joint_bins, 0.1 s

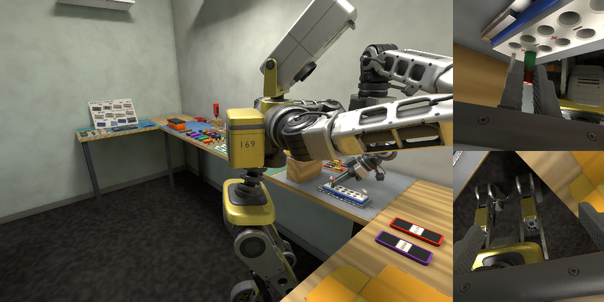R joints 115 50 -72 134 -51 103 -88, 240 -160 310, 0 0 -100, 0 -100 0, 110. L joints 87 10 -114 79 -59 100 38, 328 86 56, -63 32 -71, -46 -89 0, 12. Torso joints 395. Base. Camera -160 -718 498, 4 94 -33, 100 -6 -4

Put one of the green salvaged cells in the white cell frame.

128 128 128 128 128 128 128 255 127 128 128 127 127 127 127 1 128 128 128 128
